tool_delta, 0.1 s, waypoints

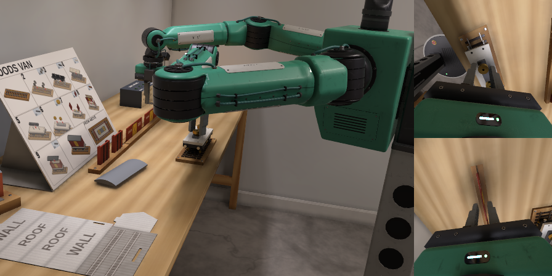R -160 377 1487, 0 100 0, 98 0 -19, 21. L 3 385 1228, 0 100 0, -74 0 67, 32. Base. Camera 463, 3 32 95, 100 -8 0

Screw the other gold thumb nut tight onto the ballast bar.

R500500499500500499500 L500500499500500493491 B500500500
